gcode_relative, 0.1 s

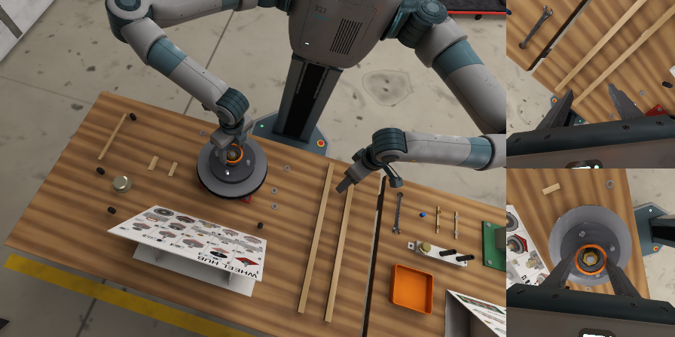R 528 -199 180, 0 0 -100, -89 46 0, 71. L 506 199 178, 0 0 -100, 80 -60 0, 80. Base. Camera 932 -59 1044, -39 -6 -92, -29 95 6

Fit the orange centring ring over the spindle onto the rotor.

T1 G91 G1 X-0.2 Y0.2 Z-3.1 A0.0 B0.0 C0.0 S60.7
